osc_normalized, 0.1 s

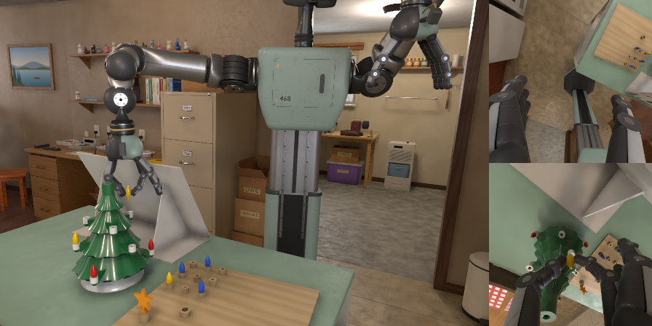R 469 -463 211, 0 4 -100, -33 94 4, 9, tips 0 -14 145, 23 79 145, 0 12 147, -23 78 145. L 510 194 502, 0 0 -100, 0 -100 0, 126, tips 0 76 145, 23 -74 147, 0 -74 147, -23 -74 147. Base. Camera 1304 -84 471, -98 -9 -20, -9 100 2

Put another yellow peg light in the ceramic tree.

[-0.011, -0.034, -0.057, -0.002, 0.004, -0.012, 1.00, 0.000, 0.000, 0.000, 0.000, 0.000, 0.000, 0.000, 0.000, 0.000, 0.000, 0.000, 0.000, 0.000, 0.000, 0.000, 0.000, 0.000, 0.000, -1.00, 0.000, 0.000, 0.000, 0.000, 0.000, 0.000, 0.000, 0.000, 0.000, 0.000, 0.000, 0.000, 0.000, 0.000, 0.000]
